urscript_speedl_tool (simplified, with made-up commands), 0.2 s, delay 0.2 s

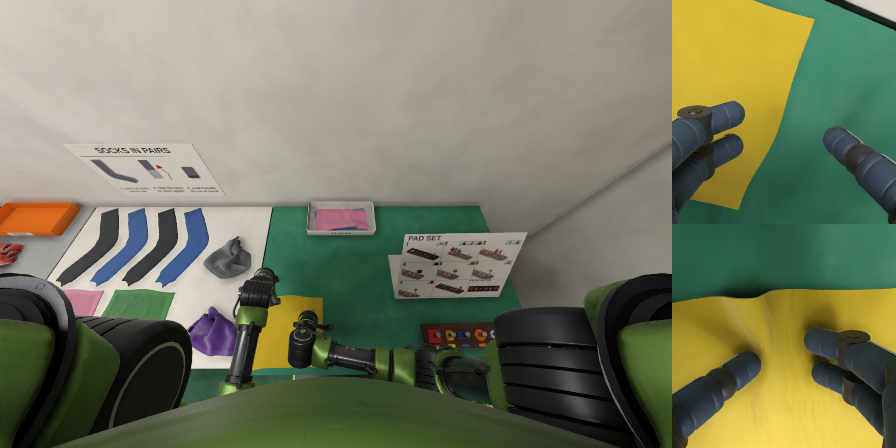R -92 914 106, 0 100 -1, 0 -1 -100, 29, tips 0 -23 143, 12 21 146, -12 24 145. L -230 837 228, 0 100 0, -25 0 97, 50, tips 0 34 146, 12 -32 147, -12 -33 147. Base. Head 0 58. Camera 1729, 0 85 53, 100 0 0

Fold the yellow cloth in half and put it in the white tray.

right: speedl(in_tool([-0.001, -0.002, 0.000, 0.00, 0.00, 0.00]), a=5)
right: rq_move(255)
right: set_thumb([0.000, 0.012, 0.006])
right: set_index([0.000, -0.018, 0.003])
right: set_middle([0.000, -0.018, 0.002])
left: speedl(in_tool([-0.002, 0.002, 0.001, 0.00, 0.00, 0.00]), a=5)
left: rq_move(154)
left: set_thumb([0.000, 0.000, 0.000])
left: set_index([0.000, 0.000, 0.000])
left: set_middle([0.000, 0.000, 0.000])
set_base([0.000, 0.000, 0.00])
set_head([0.00, 0.00])
